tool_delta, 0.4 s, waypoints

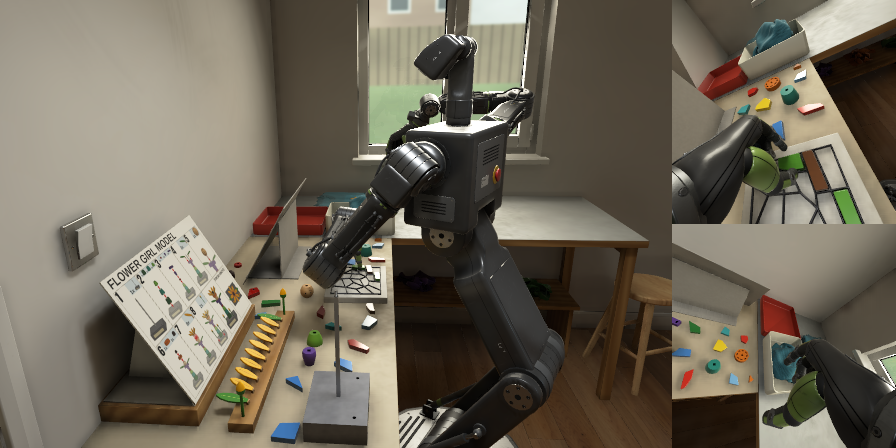R 225 325 1729, 0 100 0, -82 0 58, 52, tips 15 -1 124, 15 90 125, 6 43 75, -10 40 67, -22 39 60. L 61 620 1482, 19 98 3, 14 0 -99, 17, tips 15 -24 124, 15 -70 125, 7 -44 74, -9 -40 66, -21 -39 59. Base. Camera 1438, -1 31 95, 100 2 0

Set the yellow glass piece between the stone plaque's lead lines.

R509508540500500489484t500512500i500491500m500500500r500500500l500500501 L475527435500497501500t500500500i500500500m500500500r500500500l500500500
